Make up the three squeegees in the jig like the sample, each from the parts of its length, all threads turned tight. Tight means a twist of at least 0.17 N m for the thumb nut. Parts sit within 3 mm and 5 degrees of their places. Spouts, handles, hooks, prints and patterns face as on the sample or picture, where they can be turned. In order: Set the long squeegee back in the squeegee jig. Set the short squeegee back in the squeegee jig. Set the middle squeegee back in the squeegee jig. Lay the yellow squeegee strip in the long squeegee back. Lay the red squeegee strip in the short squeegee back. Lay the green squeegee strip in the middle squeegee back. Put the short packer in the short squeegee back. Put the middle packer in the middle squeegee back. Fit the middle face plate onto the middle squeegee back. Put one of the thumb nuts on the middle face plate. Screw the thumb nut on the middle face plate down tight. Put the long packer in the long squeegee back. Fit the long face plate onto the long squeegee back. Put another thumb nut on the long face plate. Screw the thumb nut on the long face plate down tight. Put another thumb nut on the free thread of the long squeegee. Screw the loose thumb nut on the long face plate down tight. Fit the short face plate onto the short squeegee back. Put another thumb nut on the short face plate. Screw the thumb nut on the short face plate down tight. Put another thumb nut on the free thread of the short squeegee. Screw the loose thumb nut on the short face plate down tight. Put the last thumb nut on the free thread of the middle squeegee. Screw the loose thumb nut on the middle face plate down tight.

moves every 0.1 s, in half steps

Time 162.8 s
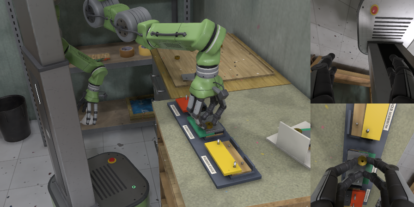C530 R531636454500600500406500466017t518484647i518517647m482507643r482493644e478579510 L397729616464591478553500415126t518574647i518426647m482426647r482574647e376613609

R517498505500620500500t500510496i500486494m500497498r500504498
R517498502500620500500t501511496i500485494m500496498
R516498498500618500500
R514498494501618499500
R512498490500620500500
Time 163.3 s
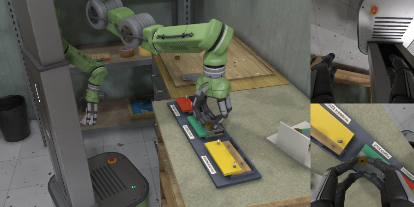C530 R535636453500600500424500565017t519484647i518517647m482507643r482494643e481584508 L397729616464591478553500415126t518574647i518426647m482426647r482574647e376613609

R511498488500620500500
R507498487500618500500
R504498484500618500500e508506486
R500498483500620500500
R495498485500620500500
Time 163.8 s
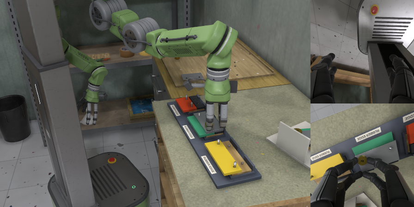C530 R536636448500600500520500598017t519484647i518517647m482507643r482494643e484586504 L397729616464591478553500415126t518574647i518426647m482426647r482574647e376613608

R493498485500618500500
R490498488500618500500
R486498489500620500500
R483498492500620500500
R483498495500620500500
